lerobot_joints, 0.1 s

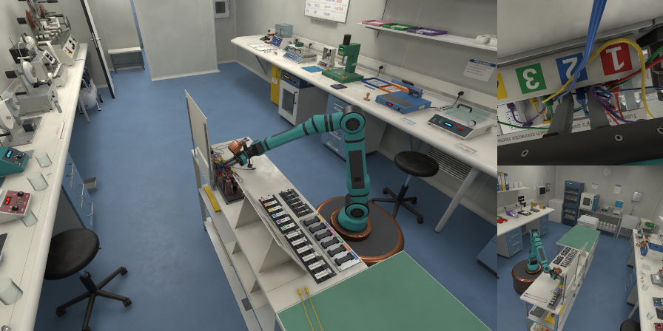R joints 35 10 112 104 39 -120, 799 -353 68, 96 7 -28, -8 100 1, 20. Camera 1103 882 981, -28 -76 -59, -94 35 -1
{"j1.pos": 35.2, "j2.pos": 10.0, "j3.pos": 111.6, "j4.pos": 104.0, "j5.pos": 39.1, "j6.pos": -120.4, "grip.pos": 18}

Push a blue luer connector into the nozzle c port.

{"j1.pos": 36.7, "j2.pos": 7.2, "j3.pos": 112.5, "j4.pos": 98.5, "j5.pos": 39.4, "j6.pos": -115.4, "grip.pos": 18}
